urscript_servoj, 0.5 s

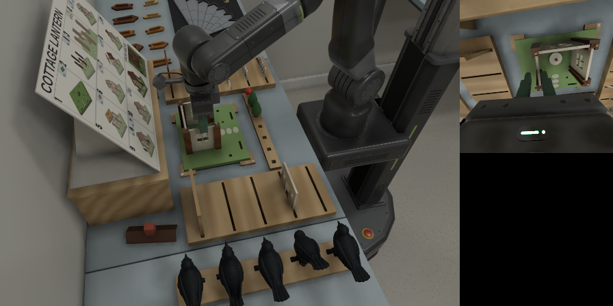R joints -20 26 83 0 70 22, 523 100 121, 0 0 -100, -2 -100 0, 20. Torso joints 326. Base. Camera 569 724 763, -11 -62 -77, -98 20 -2
servoj([-0.3538, 0.4589, 1.4570, -0.0052, 1.2222, 0.3779])
rq_move(208)
set_torso([0.326])
set_base([0.000, 0.000, 0.0000])

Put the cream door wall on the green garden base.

servoj([-0.5980, 0.3472, 1.5760, -0.0022, 1.2180, 1.2964])
set_base([0.000, 0.000, 0.0002])
